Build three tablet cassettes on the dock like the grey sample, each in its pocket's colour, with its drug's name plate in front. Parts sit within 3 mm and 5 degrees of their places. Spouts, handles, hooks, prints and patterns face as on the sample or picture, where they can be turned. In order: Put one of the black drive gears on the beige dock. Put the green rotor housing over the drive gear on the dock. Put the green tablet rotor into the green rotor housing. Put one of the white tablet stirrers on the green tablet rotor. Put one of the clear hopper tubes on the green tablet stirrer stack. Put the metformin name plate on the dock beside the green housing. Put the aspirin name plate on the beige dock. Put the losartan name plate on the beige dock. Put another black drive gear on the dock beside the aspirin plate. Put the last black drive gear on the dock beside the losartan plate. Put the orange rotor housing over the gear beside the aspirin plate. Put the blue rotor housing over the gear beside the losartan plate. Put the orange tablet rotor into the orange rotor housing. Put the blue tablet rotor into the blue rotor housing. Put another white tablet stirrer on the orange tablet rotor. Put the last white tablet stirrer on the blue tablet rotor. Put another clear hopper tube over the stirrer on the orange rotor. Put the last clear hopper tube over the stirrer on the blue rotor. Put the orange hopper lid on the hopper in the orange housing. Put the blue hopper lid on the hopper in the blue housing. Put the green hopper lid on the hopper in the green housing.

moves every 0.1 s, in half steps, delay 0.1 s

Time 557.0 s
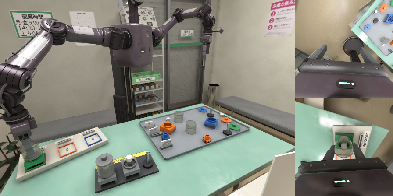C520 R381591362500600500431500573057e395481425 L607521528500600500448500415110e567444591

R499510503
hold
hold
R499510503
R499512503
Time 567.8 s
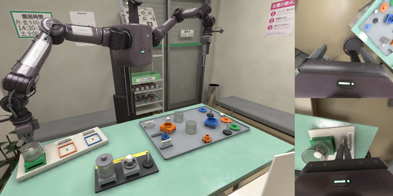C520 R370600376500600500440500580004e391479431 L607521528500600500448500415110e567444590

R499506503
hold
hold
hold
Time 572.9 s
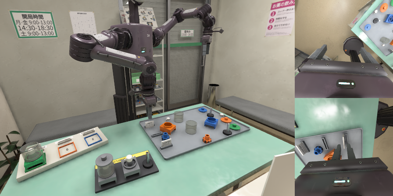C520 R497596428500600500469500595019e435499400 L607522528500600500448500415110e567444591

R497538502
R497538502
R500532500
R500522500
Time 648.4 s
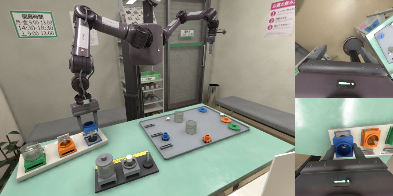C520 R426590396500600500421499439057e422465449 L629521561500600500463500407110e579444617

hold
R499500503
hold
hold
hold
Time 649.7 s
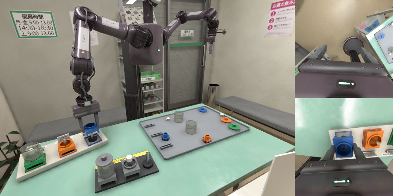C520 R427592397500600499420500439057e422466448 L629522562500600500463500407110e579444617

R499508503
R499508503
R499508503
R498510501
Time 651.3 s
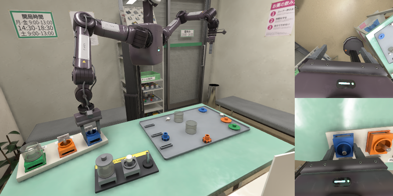C520 R427601397500600499420500439057e422472444 L629522562500600500463500407110e579444617

R499506503
hold
R499500503500500500500
hold
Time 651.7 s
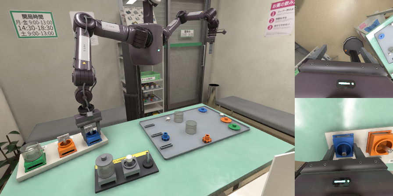C520 R427603397500600500420500439057e423473443 L629522562500600500463500407110e579444617

R498500501500500500511
hold
hold
R499500503
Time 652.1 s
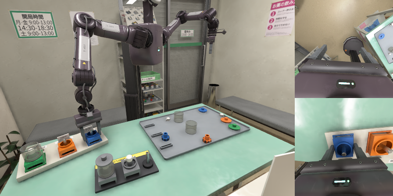C520 R427603397500600500420500439068e423473443 L629522562500600500463500407110e579444617

R499498503
R499484503
R499468503
R500440504
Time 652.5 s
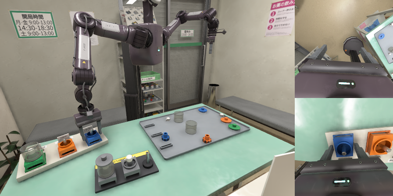C520 R427600397500600500420500439068e423471444 L629522561500600500463500407110e579444617

R506416503e496452534
R531420503
R564438500
R591468499
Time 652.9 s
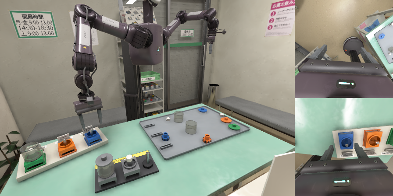C520 R432585397500600500420500439068e422463450 L629521562500600500463500407110e579443617

R603496499e509512474
R607510499e510524465
R606512497e515524457
R606510500e521526451
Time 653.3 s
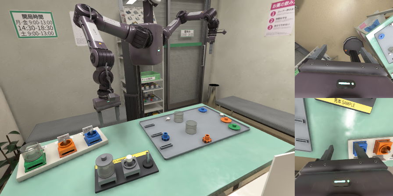C520 R458584396500600500420500439068e426465443 L629522561500600500463500407110e579444617

R607510502e527532446
R606510500e534534442
R607508499e540536441
R606510500e547536441
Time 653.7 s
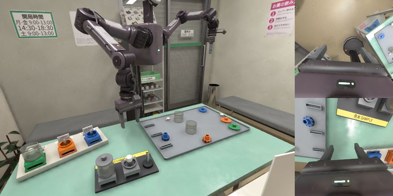C520 R478587396500600500420500439068e431470433 L629521562500600500463500407110e579443617

R606510500e556538441
R604510501e558544444
R606508500
R606508500
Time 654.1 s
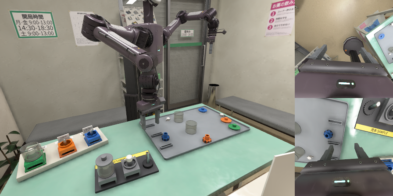C520 R505589395500600500420500439068e446482418 L629521561500600500463500407110e579443617

R607510502
R608510501
R606508500
R604508501
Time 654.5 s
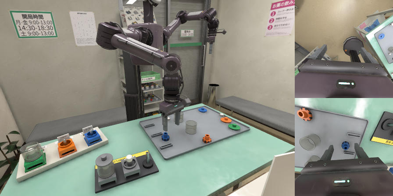C520 R526592394500600500420500439068e459489411 L629522561500600500463500407110e579443617

R604508501
R606508500
R603510499
R592508500e592522503
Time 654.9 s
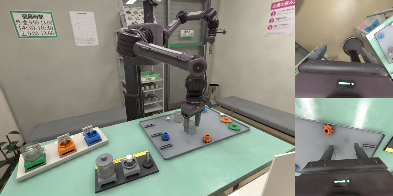C520 R553594394500600500420500439068e485499407 L629522562500600500463500407110e579443617

R574504501e582514506
R551502501
R529502502
R510500501
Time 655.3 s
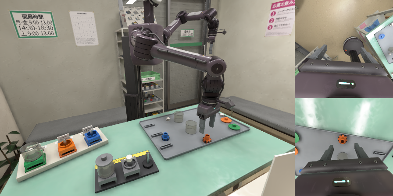C520 R565596394500600500420500439068e496501408 L629522562500600500463500407110e579444617

hold
R498498501
hold
hold
hold
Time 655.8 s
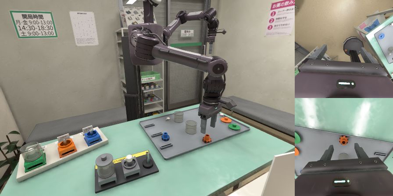C520 R566596393500600500420500439068e498502408 L629521562500600500463500407110e579444617

R498512501500502500467
R497528499
R496538500
R498538501
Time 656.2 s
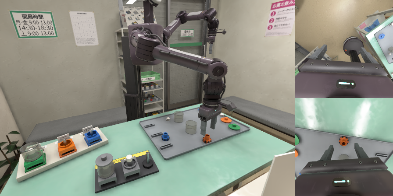C520 R566600393500600500420500440063e499504409 L629522562500600500463500407110e579444617

R498530501
R499516503
R498506504
hold
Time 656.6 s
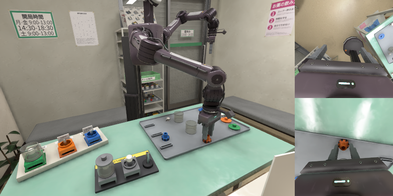C520 R566606393500600500420500440035e500505409 L629522562500600500463500407110e579444617

hold
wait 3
R499496503
hold
hold
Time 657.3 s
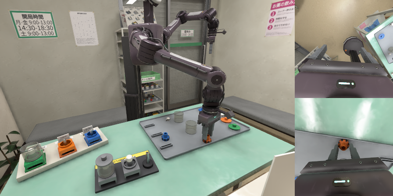C520 R566606393500600500420500440035e500506409 L629522562500600500463500407110e579444617

hold
R498498501500500500477
hold
hold
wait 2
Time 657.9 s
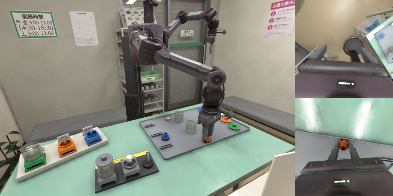C520 R566606393500600500420500440027e500506409 L629522562500600500463500407110e579444617

hold
R498490504
R495476503
R477456499499500498490
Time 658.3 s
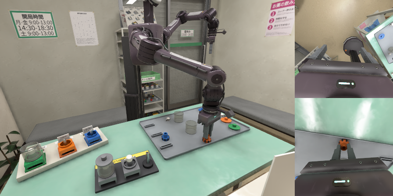C520 R566604393500600500420500440020e499505409 L629522562500600500463500407110e579444617

R451440498
R425440497500502500500
R405452494
R393466494501502502500
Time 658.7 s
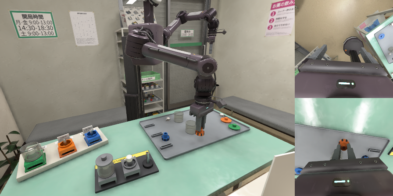C520 R554593392501600499419500441020e488499407 L629522562500600500463500407110e579444617

R390476493501504502500
R392484492
R390488493500504500500
R391488495
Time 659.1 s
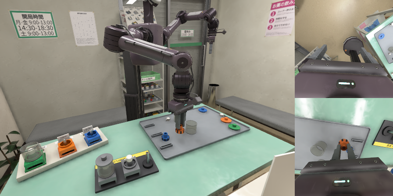C520 R530588390500600499418500443020e466492409 L629521561500600500463500407110e579444617

R390488493500504500500
R389488494e425466538
R389488494500504500500
R392490492502504499500
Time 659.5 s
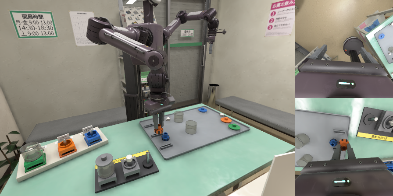C520 R505586388500600499417500445020e448483416 L629521562500600500463500407110e579443617

R389490492500504500500
R390488493500504500500
R390488493500504500500e458472547
R390488493500504500500e462476547
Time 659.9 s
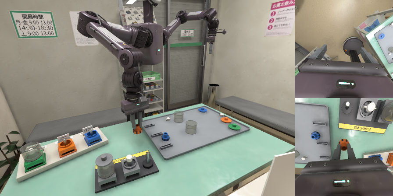C520 R481584386501600500415501448020e436475427 L629522562500600500463500407110e579443617

R390488493500504500500e467476544
R388488493498504501500e474476540
R390488493498504501500e480480534
R390488493e485484529
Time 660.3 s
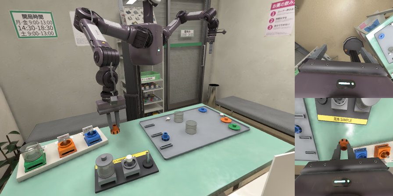C520 R454582384500600500413500451020e427468439 L629522562500600500463500407110e579443617

R390488493500502500500e490486522
R390490493500504500500e492490518
R389490492e495494512
R390492493501504502500e498500504
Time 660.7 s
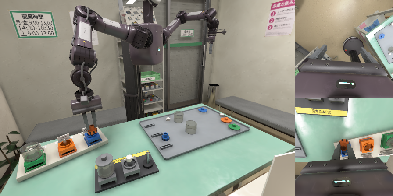C520 R433580382501600500412500452020e425466443 L629522562500600500463500407110e579443617

R390496493
R400506495
R415516496498500501500
R441518497
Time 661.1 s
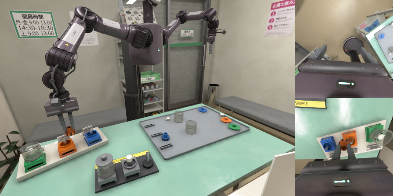C520 R410580380500600500411500454020e425467442 L629522562500600500463500407110e579443617

R470516501
R489512501
R495508503
hold
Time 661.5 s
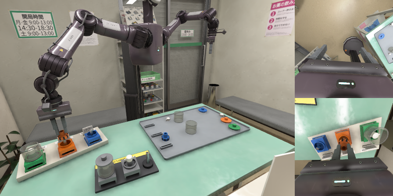C520 R404584380500600500411500454020e425471440 L629522562500600500463500407110e579443617

R499500503
hold
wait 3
R501502502500502500500
R501508502
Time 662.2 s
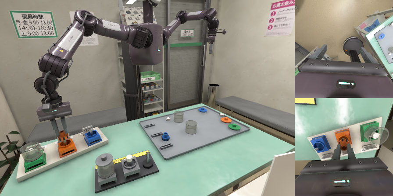C520 R404585380500600500411500454020e425471440 L629522562500600500463500407110e579443617

R501510502500502500500
R499508503
R499508503
R499508503
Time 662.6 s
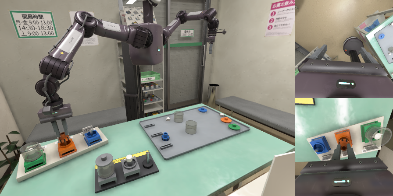C520 R404587380500600500411500455020e425473439 L629522561500600500463500407110e579443617

R499508503
R499508503
R499508503
R498508504
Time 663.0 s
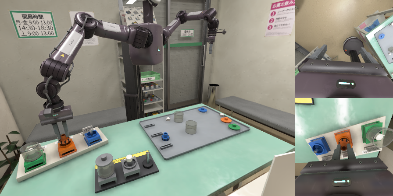C520 R404589380500600500411500455020e426474439 L629522562500600500463500407110e579443617

R498508504
R498508501
R500508500
R499508503
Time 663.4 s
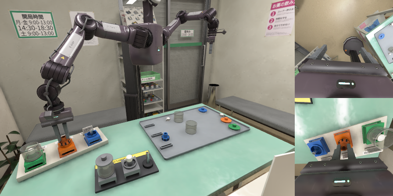C520 R404592379500600500411500455020e426476438 L629522562500600500463500407110e579443617

R498508504
R499508503
R501508502
R499508503
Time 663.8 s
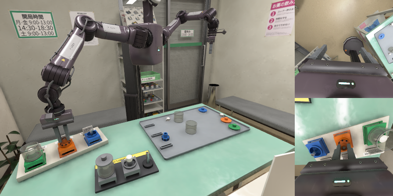C520 R404594380500600500411500455020e426477437 L629522562500600500463500407110e579443617

R499508503
R499508503
R499508503
R499508503
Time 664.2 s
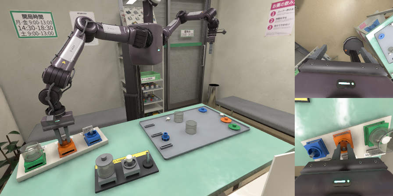C520 R404596380500600500411500455020e426479437 L629522562500600500463500407110e579443617

hold
hold
hold
R498500501
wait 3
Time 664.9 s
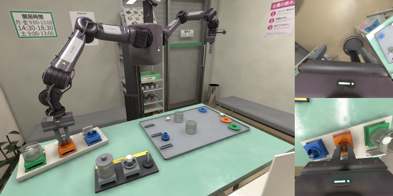C520 R404596380500600500411500455020e426479436 L629522562500600500463500407110e579443617

R499498503
hold
hold
hold
R499498503500500500515
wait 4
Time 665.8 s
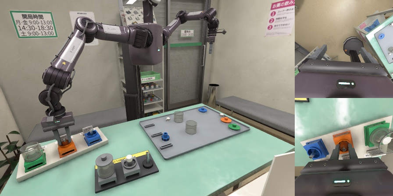C520 R404596380500600500411500455034e426479436 L629522562500600500463500407110e579443617

hold
hold
R499490503
R499478503
R498452504499500498500
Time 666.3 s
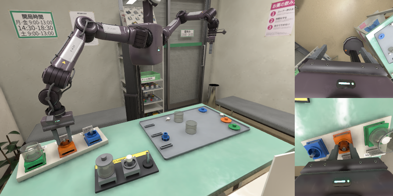C520 R404595379500600500411500455035e426478436 L629522561500600500463500407110e579443617

R500422504
R521416509
R555428512
R583460517e495466528
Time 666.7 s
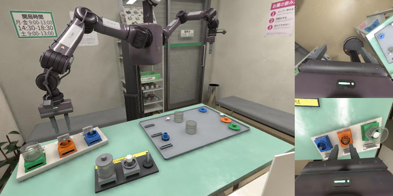C520 R407580380500600499411500455035e426468441 L629521562500600500463500407110e579443617

R597494521e494490517
R604516521e496502505
R604520521e498508497
R604520521e501512490
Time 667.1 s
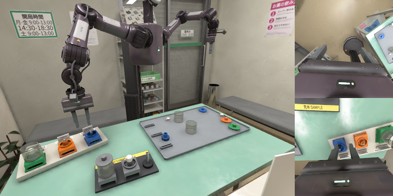C520 R429579384500600500411500455035e425463445 L629521562500600500463500407110e579443617

R604520521e505516484
R605520523e508518477
R605518523e513520470
R604518521e519526461
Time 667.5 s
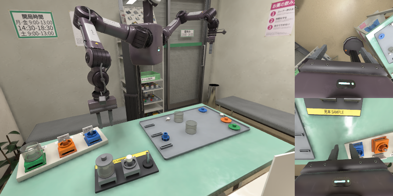C520 R456584389500600500411500455035e426468440 L629521562500600500463500407110e579443617

R604520521e524530457
R604520521e529530454
R603518524e538532449
R603518524e542532449
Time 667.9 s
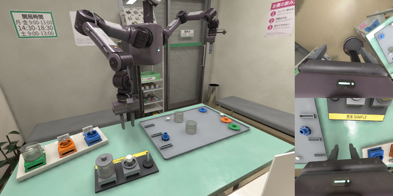C520 R479589394500600500411500455035e432474431 L629522561500600500463500407110e579443617

R604518521e550536446
R602520522e556538445
R604518521e566540446
R594516520
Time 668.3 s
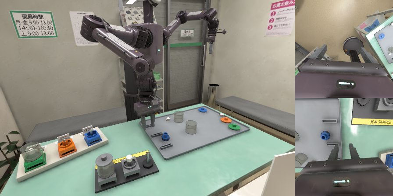C520 R499592397500600500411500455035e440480422 L629521562500600500463500407110e579443617

R580516519
R558510513
R535506510
R517500506
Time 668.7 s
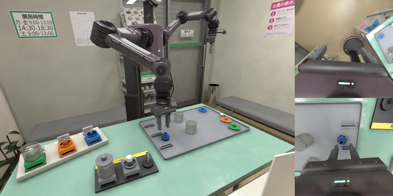C520 R516596400500600500411500455035e453486414 L629522561500600500463500407110e579444617

hold
hold
hold
R498502501
R498514501
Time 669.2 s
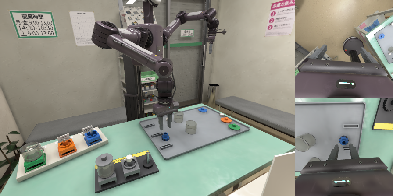C520 R517596401500600500411500455035e455487413 L629521562500600500463500407110e579444617

R497526502
R497534502
R497538502
R498530501500500500500
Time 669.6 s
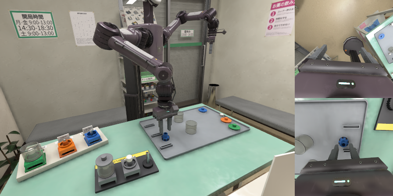C520 R517603400500600500411500455035e458489411 L629522562500600500463500407110e579444617

R498516501
R499506503
hold
hold
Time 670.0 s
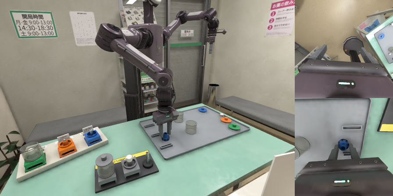C520 R517606400500600500411500455035e459490411 L629522561500600500463500407110e579444617

hold
R499498503500500500478
hold
hold
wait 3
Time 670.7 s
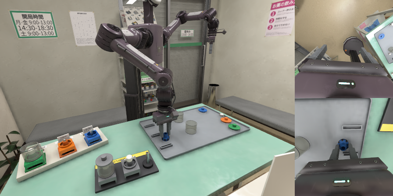C520 R517606400500600500411500455020e459490411 L629522562500600500463500407110e579444617

hold
hold
R498490501
R497478502500500500490
R481462504
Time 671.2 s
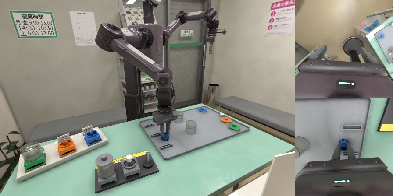C520 R517606400500600500411500455020e459490411 L629522562500600500463500407110e579444617

R458448503500498500500
R436444500
R417448499500498500500e428466543
R408460500500496500500
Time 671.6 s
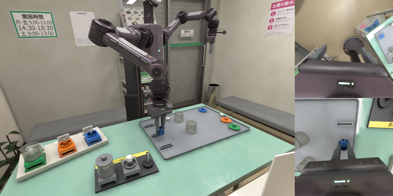C520 R509596400500600500411500454020e449484416 L629522561500600500463500407110e579444617

R405468499500496500500
R401474499501496502500
R402476498500496500500
R401480499500496500500e456464560
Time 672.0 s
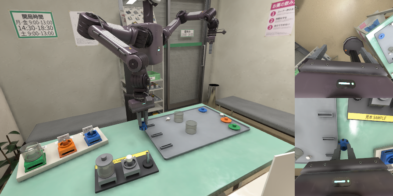C520 R485588399500600500413500451020e432473431 L629522562500600500463500407110e579443617

R401480499500496500500e462470558
R401480499500496500500e469470554
R400478497500496500500e476470551
R398480498500496500500e483472547
